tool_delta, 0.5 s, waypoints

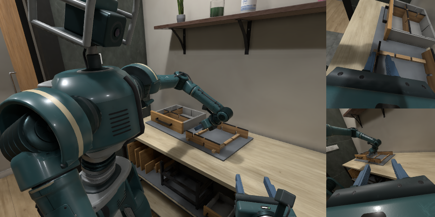R 222 363 399, 21 -1 98, 98 0 -21, 60. L 183 476 973, -51 61 61, 76 0 64, 28. Base. Camera 1411, -2 34 94, 100 5 0

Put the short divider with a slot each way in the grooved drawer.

R500500501500500500500 L478494500500501500500 B500500500
